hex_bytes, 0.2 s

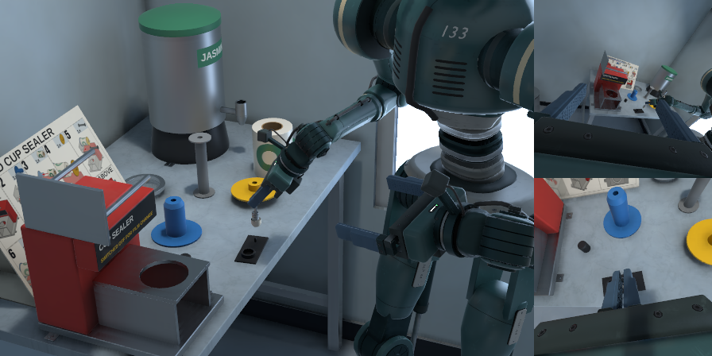R -58 992 1714, -62 77 15, 24 0 97, 5. L 123 626 1054, -72 14 68, 65 -19 74, 110. Base. Camera 1114, -2 48 88, 100 3 0

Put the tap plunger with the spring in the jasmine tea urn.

80A8017F1800800800FFF800800800800800800000800800800
